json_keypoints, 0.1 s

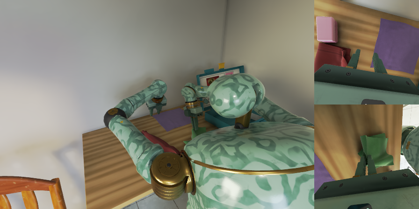R 539 -6 66, -26 -7 -96, -93 -24 27, 8. L 692 195 119, 41 10 -91, 24 -97 0, 38. Base. Camera -150 305 544, 91 -14 -40, -18 -98 -8
{"right": {"points": [570.0, 2.5, 181.8, 552.0, -3.1, 62.4, 526.1, -9.8, 69.9]}, "left": {"points": [642.6, 182.8, 227.3, 699.1, 166.8, 118.7, 685.2, 223.1, 118.6]}, "base": [0.0, 0.0, 0.000]}

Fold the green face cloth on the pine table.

{"right": {"points": [587.3, 7.1, 169.8, 565.0, 0.4, 51.3, 540.3, -6.0, 59.3]}, "left": {"points": [642.7, 183.0, 227.2, 699.2, 167.0, 118.6, 685.2, 223.3, 118.5]}, "base": [0.0, -0.1, 0.000]}
